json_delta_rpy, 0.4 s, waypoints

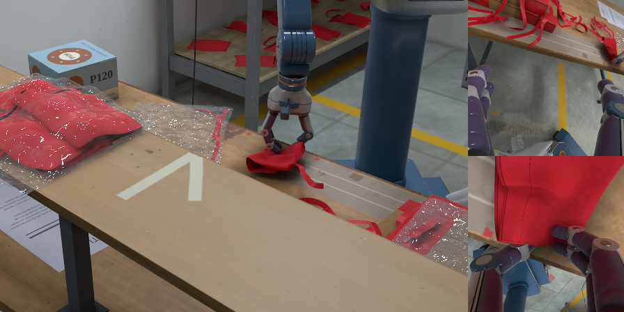R 539 -424 775, 0 -5 -100, -24 -97 5, 14, tips 0 -17 143, 12 14 144, -12 15 145. L 640 38 912, 43 -70 -57, -66 -68 33, 126, tips 0 75 145, 12 -74 147, -12 -74 147. Camera 2009 -675 1598, -87 8 -49, 9 100 2

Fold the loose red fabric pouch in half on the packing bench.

{"right": {"position": {"x": -0.4, "y": -3.1, "z": -9.9}, "rotation": {"roll": 0.4, "pitch": 0.3, "yaw": -0.1}, "grip": 0.35, "thumb": {"thumb_x": 0.0, "thumb_y": -15.5, "thumb_z": 2.9}, "index": {"index_x": 0.0, "index_y": 16.7, "index_z": 3.2}, "middle": {"middle_x": 0.0, "middle_y": 16.0, "middle_z": 2.2}}, "left": {"position": {"x": 1.8, "y": -1.4, "z": -0.9}, "rotation": {"roll": 0.1, "pitch": 0.1, "yaw": 0.0}}}
